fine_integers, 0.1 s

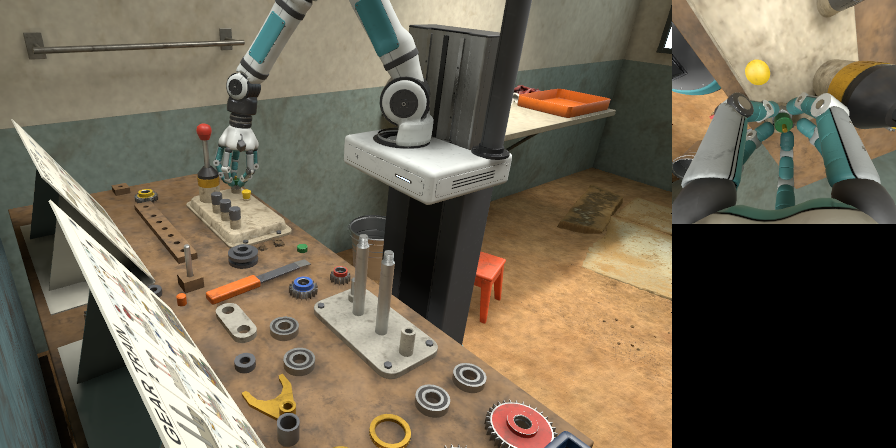R 393 -295 67, 16 2 -99, 25 -97 2, 30, tips 0 -23 146, 21 -10 146, 17 17 146, -10 21 146, -21 -4 145. Base. Camera 892 885 572, -52 -73 -45, -82 57 4
39320,-29475,6727,-31060,-3924,-2520,3035,0,-2304,14585,2131,-1041,14642,1680,1669,14629,-974,2062,14598,-2116,-446,14528,0,0,0

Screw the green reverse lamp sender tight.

39336,-29489,6741,-31053,-3960,-2560,3390,0,-2469,14658,2331,-841,14642,1548,2015,14711,-1374,2051,14673,-2416,-746,14628,-16,9,0
